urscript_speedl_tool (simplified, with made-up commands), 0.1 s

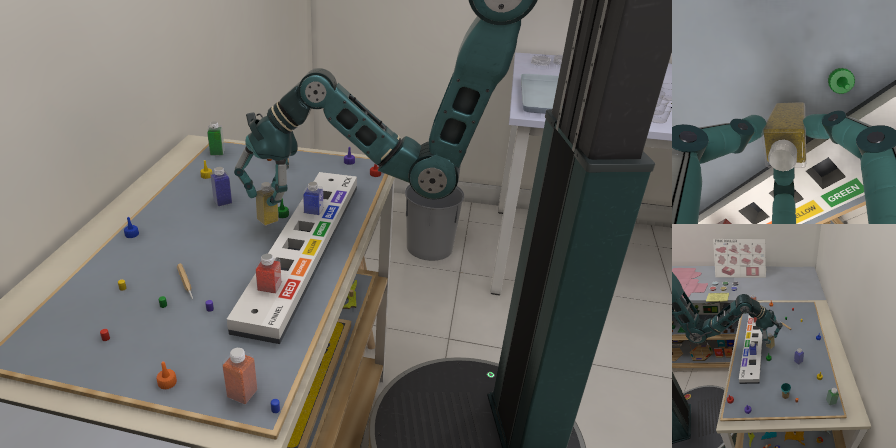R -144 606 1069, -17 99 -1, 98 17 5, 33, tips 0 -25 152, 22 13 152, -21 12 152. Base. Camera 706, 0 54 84, 100 1 0

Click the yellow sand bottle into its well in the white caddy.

speedl(in_tool([-0.146, 0.040, -0.046, -0.08, -0.26, -0.93]), a=5)
rq_move(223)
set_thumb([0.000, 0.000, 0.000])
set_index([0.000, 0.000, 0.000])
set_middle([0.000, 0.000, 0.000])
set_base([0.000, 0.000, 0.00])
